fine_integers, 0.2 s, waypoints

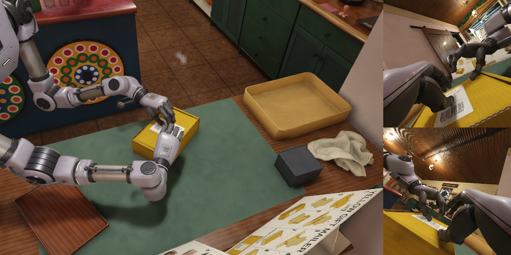R 572 69 109, -1 83 -56, 13 56 82, 45, tips 15 19 124, 23 79 125, 5 79 126, -14 79 121, -35 80 110. L 558 143 95, 56 -34 -75, -70 28 -65, 18, tips 15 -33 123, 22 -65 125, 5 -65 125, -11 -40 66, -27 -38 59. Base. Camera 716 -616 888, -6 69 -72, 99 13 5
57227,6897,10852,-1690,-27132,-14340,4503,1478,1930,12417,2341,7916,12536,500,7949,12564,-1367,7930,12140,-3499,8009,10960,55807,14253,9523,-14662,22492,-9099,1765,1501,-3273,12338,2212,-6549,12509,500,-6528,12540,-1132,-4021,6580,-2711,-3790,5928,0,0,0

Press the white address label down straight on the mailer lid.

57056,7011,10544,-1725,-27092,-14326,6225,1526,188,12425,2333,7933,12537,500,7965,12568,-1351,7948,12142,-3491,8045,10967,55676,14167,9060,-14684,22514,-9094,3066,1539,-1964,12598,2262,-6605,12567,500,-6555,12449,-1149,-4019,6590,-2718,-3788,5936,4,26,0
